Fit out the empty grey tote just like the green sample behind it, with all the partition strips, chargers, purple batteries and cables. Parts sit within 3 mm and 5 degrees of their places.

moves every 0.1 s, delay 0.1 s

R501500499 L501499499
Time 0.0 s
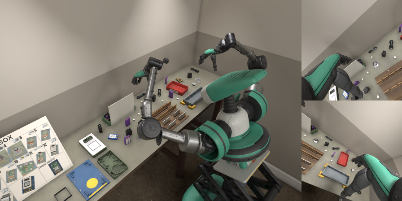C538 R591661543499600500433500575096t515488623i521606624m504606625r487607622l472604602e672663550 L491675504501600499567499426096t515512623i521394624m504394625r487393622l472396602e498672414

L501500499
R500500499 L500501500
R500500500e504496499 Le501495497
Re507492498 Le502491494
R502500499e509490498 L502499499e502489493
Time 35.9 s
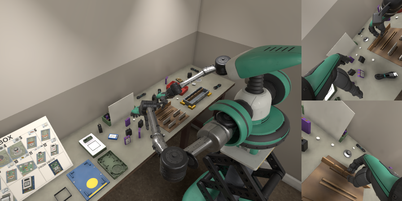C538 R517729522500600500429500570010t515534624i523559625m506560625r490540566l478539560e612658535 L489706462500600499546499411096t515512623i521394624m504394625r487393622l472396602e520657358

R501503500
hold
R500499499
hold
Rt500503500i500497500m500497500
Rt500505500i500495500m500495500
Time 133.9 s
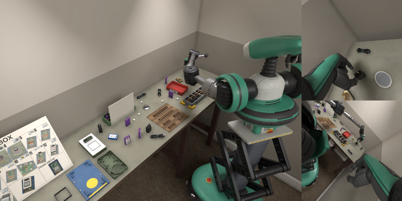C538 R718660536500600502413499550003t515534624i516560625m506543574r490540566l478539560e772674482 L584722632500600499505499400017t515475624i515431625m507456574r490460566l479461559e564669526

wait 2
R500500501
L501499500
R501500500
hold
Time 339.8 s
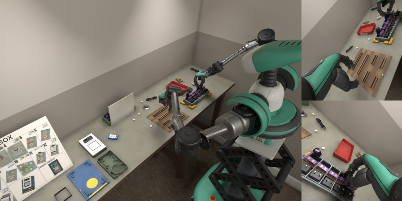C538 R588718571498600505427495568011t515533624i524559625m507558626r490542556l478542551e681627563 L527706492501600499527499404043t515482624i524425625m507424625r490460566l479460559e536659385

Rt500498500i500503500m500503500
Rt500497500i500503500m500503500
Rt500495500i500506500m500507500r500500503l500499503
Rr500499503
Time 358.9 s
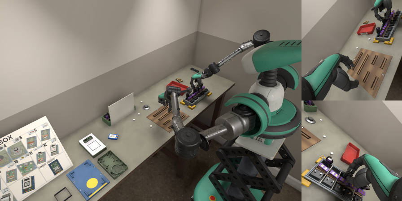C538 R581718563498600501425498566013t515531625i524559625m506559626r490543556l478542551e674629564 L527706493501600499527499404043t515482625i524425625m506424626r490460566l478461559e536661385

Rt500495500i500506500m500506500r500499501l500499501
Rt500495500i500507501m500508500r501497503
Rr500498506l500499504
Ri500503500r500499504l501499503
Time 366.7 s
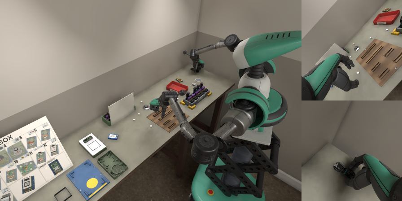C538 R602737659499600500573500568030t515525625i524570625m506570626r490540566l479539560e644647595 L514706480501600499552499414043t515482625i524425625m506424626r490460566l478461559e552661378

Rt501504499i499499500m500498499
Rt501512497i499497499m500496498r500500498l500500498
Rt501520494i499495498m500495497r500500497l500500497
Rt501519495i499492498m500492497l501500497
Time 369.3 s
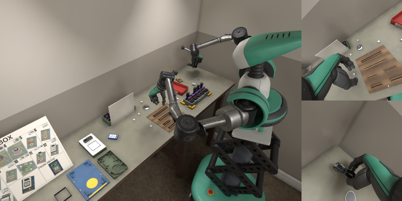C538 R590716642496600503555499583027t514526625i524568625m506569626r490543556l478542551e652635593 L515699497526595485579470446030t515476625i524431625m506431626r490460566l478461559e537660403

R468484449502471505500 L500490533492466479500t500495499i500503500m500503499e492492557
R467485449502470506500 L500492531495466478500t499500500i500501500m500501500r500500501l500500501
R467485450501468506500 L499493529498466478500
R466484450500467506500 L500492528501467478500i500499500
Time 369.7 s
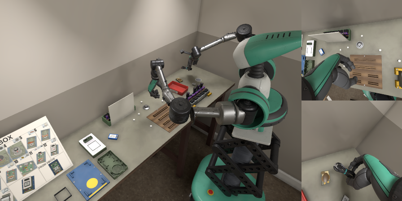C538 R576709620487599504515498599027t514526625i524568625m506569626r490543556l478542551e657629592 L516694511560580498580440493024t515472624i524434625m506433625r490460566l479461560e533656428

R467484450500467506500 L501492528504467478500t500501500
R467484451499467506500 L502492529507466479500
R466484451498468506500 L503492530510466480500e500510503
R466484451497470506500 L504492531511469482500e500511497
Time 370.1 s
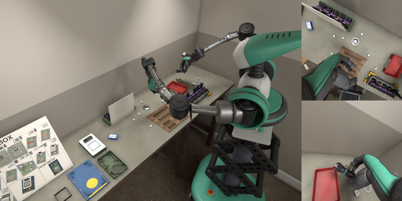C538 R561702598479598496466497594027t514526625i523568625m506569626r490543556l478542551e659627591 L518690526574556537551417522025t515473624i524433625m506433625r490460566l479461560e534659439

R467485453497472505500 L505493531511473485500
R469486457497476504500 L507495530510478489500
R471487461498480504500 L510498528508484493500
R476488467498485503500 L511501522505491497500
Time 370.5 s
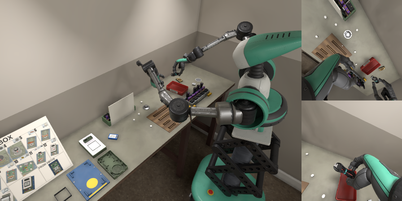C538 R547696578477596485433496575027t514526625i523568625m506569626r490543556l478542551e654624589 L520687540563534570524406524025t515474624i524433625m506433625r490460566l479461560e534664438

R480490473498489502500 L510503516
R484493479498493502500 L506502508
R488495485499495501500
R494496492499497501500
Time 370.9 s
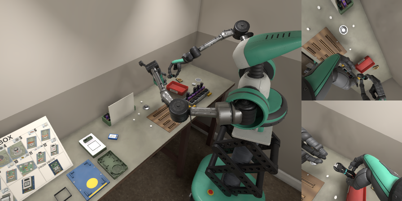C538 R539693567478595479423496564027t514526625i524568625m506569626r490543556l478542551e647622587 L523688546560531574522405522025t515474624i524433625m506433625r490460566l479461560e535666440

R498498497t502518495
hold
hold
hold
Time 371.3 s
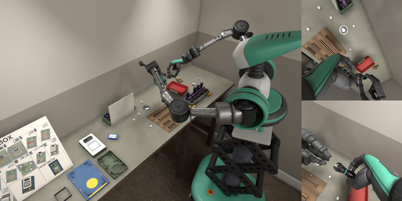C538 R538692565477595478422496562027t514526625i524568625m506569626r490543556l478542551e646621586 L523688546560531574522405522025t515474624i524433625m506433625r490460566l479461560e535666440

hold
L504501503
L507503506
L509505510501499500500
L510505511
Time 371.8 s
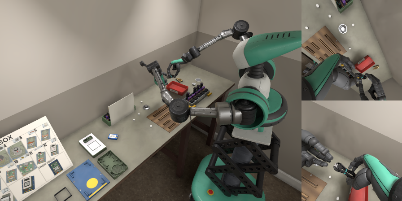C538 R538692565477595478422496562027t514526625i524568625m506569626r490543556l478542551e646621586 L525689548560531574522405522025t515474624i524433625m506433625r490460566l479461560e535667441

L510504511
L508503509500499500500
L506503507
L505502505
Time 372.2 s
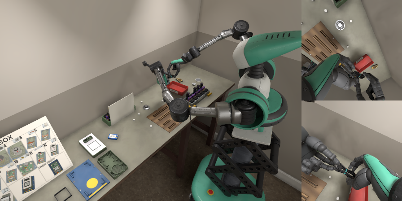C538 R538692565477595478422496563027t514526625i524568625m506569626r490543556l478542551e646621586 L529691552559530575522405522025t515474624i524433625m506433625r490460566l479461560e535668443

hold
L501500501
hold
hold
Lt500498500i500502500m500502500
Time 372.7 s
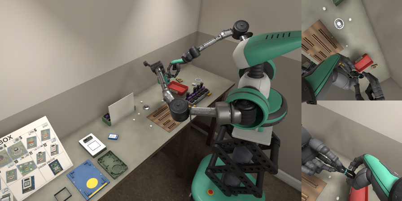C538 R538692565477595478422496563027t514526625i524568625m506569626r490543556l478542551e646621586 L530691554559530575521405522025t515474624i524433625m506433625r490460566l479461560e536669444

Lt500496500i500505500m500504500
Lm500504500
Rt503518495 Lt500496500i500505500m500504500
Lt500497500i500505500m500504500
Lt500497500i500505500m500504500
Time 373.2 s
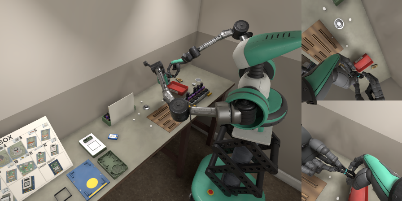C538 R538692565477595478422496563027t514526625i524568625m506568626r490543556l478542551e646621586 L530691553559530575521405522017t515470624i524438625m506437625r490460566l479461560e536669444

Lt500497500i500505500m500504500
L500499500t500496500i500501500m500505500
Lt500501500m500502500
Lt500496499i499503499m500501499r500500499l500500499
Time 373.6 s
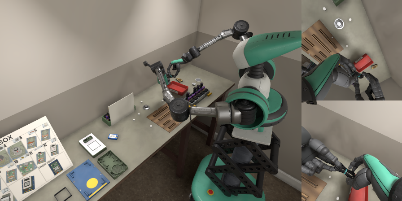C538 R538692565477595478422496563027t515526625i524568625m506568626r490543556l478542551e646621586 L530691553559530575521405522011t515468624i524441626m506441626r490460566l479461560e536669444

Lt501492497i499506498m500503498r500500497l500500498
Lt501488497i499507498m500504498l501500497
Lt501489497r500500497
Lt501489497i499507498m499505498r500500497l501499497
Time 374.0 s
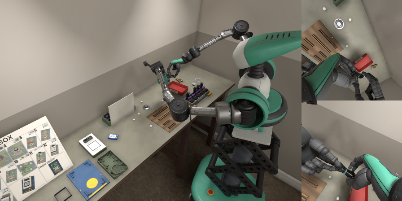C538 R538692565477595478422496563027t515526625i524568625m506568626r490543556l478542551e646621586 L530691553559530575522405522010t515467624i524442626m506442625r490460564l479461558e536669444

hold
Lr500500497l500500498
Lm500505498r500500497l500500498
Rt501513497i500494499m500493498
Rt500505499i500498499m500498499 Lr499499497l500499498
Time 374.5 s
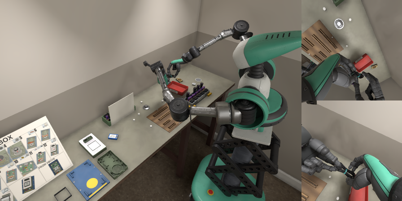C538 R538692565477595478422496563027t515526625i524568625m506568626r490543556l478542551e646621586 L530691553559530575521405522009t515466624i524442626m506442625r491460560l479460554e536668444

Rt500499500i500501500m500501500
Rt500499500i500501500m500501500
Rt500498500i500502500m500502500 Lr500499499l500499498
Rt500498500i500502500m500502500
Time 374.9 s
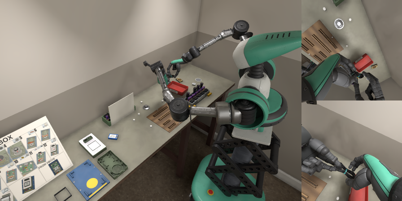C538 R538692565477595478422496563031t515524625i524570625m506570626r490543556l478542551e646621586 L530691554559530575522405522009t515467624i524442626m506442625r490459558l479459552e536668444

Rt500494500i500506500m500505500r500499501l500499501
Rt500493500m500505500r500499502 Lr500499499
Rt500495500r500500505l501498505
Ri500501500r500499504l501499503
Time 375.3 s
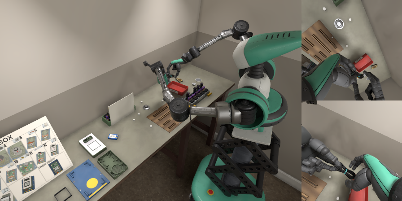C538 R538692565477595478422496563042t515519625i524576625m506575626r490542557l478541552e646621586 L530691554559530575522405522009t515467624i524442626m506442625r490458557l478458551e536668444

Rr500499507l501499506
hold
R501498501r500499505l500499504
R504487503r500500502l500500502
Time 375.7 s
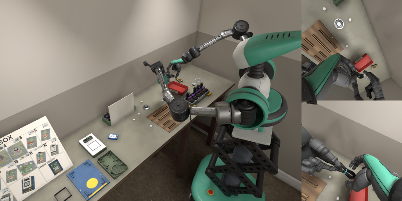C538 R538692565477595478422496562044t515517625i524576625m506576626r490541564l479539558e646621586 L530691554559530575522405522009t515467624i524442626m506442625r490458556l478458551e536668444

R508476508
R518472518501499499500
R528475528503497497500 L502499499500501500500
R537487537504494496500 L511500497497505502500
